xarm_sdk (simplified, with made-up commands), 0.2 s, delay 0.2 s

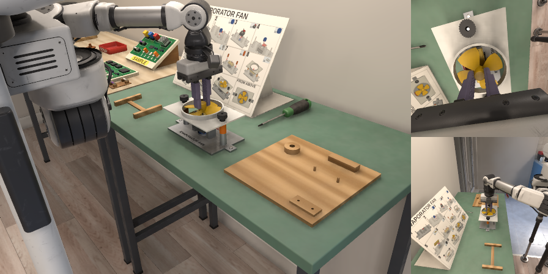R 587 112 90, 0 0 -100, -100 -6 0, 20. Base. Camera 96 -648 483, 48 73 -48, 82 -57 -6
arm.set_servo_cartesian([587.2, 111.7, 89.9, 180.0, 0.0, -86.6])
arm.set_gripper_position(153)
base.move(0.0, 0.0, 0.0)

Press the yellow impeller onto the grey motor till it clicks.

arm.set_servo_cartesian([587.2, 111.7, 73.8, 179.8, -0.1, -86.6])
arm.set_gripper_position(75)
